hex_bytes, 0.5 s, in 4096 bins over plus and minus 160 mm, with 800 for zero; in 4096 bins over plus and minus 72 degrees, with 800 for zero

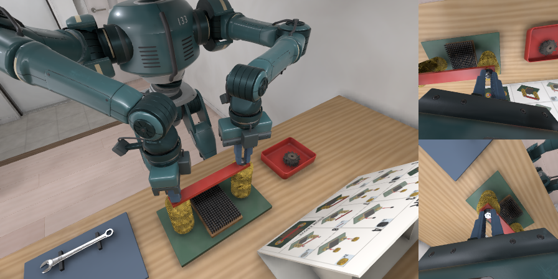R -99 401 277, 0 100 -1, -6 1 100, 12. L 63 400 376, 1 100 0, 98 -1 20, 12. Base. Camera 571, -4 66 75, 100 6 0

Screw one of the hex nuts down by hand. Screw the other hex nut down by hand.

7FE7FC8007FE8065BDBF68007FA8008018055B9C05800800800
